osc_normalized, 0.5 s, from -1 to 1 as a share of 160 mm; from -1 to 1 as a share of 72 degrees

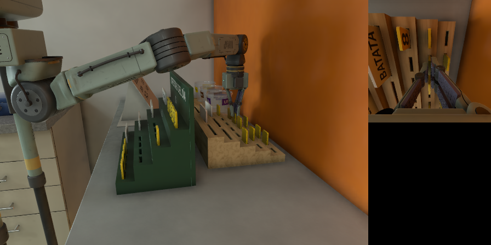R 826 197 83, 0 0 -100, 100 -1 0, 4. Base. Camera 504 -763 359, 13 95 -30, 99 -14 -4

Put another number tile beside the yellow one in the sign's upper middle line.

[0.000, -0.002, 0.196, 0.000, 0.000, 0.000, 1.00, 0.000, 0.000, 0.000]
